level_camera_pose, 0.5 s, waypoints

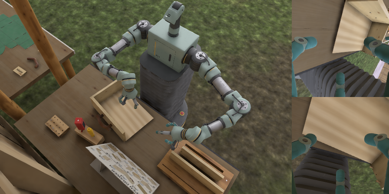R -77 1178 678, 1 100 -3, -63 2 78, 90, tips 0 -53 146, 46 27 147, -46 26 147. L 135 1182 464, -63 70 33, -77 -61 -18, 89, tips 0 53 147, 46 -26 147, -46 -26 146. Base. Camera 2141, 2 86 52, 100 -2 0
R481795420501600497437502578090t500500500i500500500m500500500 L534795366437570533423439482089t500500500i500500500m500500500 B500500500

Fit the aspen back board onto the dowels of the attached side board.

R481795420500600497437502578090 L559795335469595509417478449090
